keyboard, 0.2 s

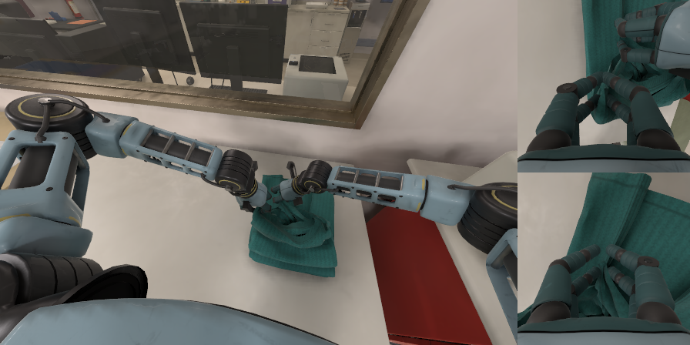R 79 555 346, -34 90 29, 93 27 26, 7, tips 19 -12 130, 19 11 130, -19 12 131, -19 -13 130. L 3 485 269, 24 96 16, 96 -21 -19, 0, tips 19 3 131, 19 -5 132, -19 -9 130, -19 7 130. Base. Head 15 50. Camera 656, 0 77 64, 100 0 0

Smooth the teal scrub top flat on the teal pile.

R> d2 r11 w6 k1 e2 l1 z15 thumb 0 -3 0 index 0 3 0 middle 0 4 0 ring 0 -3 0
